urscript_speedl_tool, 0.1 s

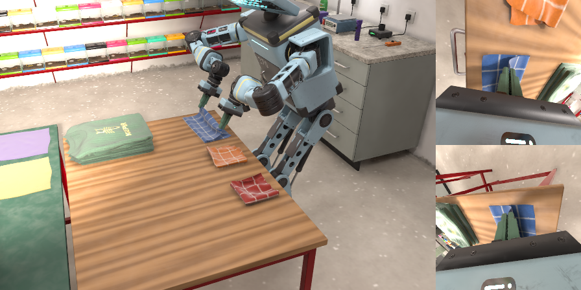R -98 859 1866, -47 86 -20, 80 51 33, 2. L 4 859 1641, -45 87 -19, -80 -49 -34, 2. Base. Camera 1693, -1 50 86, 100 2 0

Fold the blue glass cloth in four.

speedl(in_tool([-0.008, 0.024, 0.011, 0.10, 0.01, 0.00]), a=5) # right
rq_move(245) # right
speedl(in_tool([0.009, -0.022, 0.012, -0.11, -0.01, -0.01]), a=5) # left
rq_move(242) # left
set_base([0.000, 0.000, 0.00])
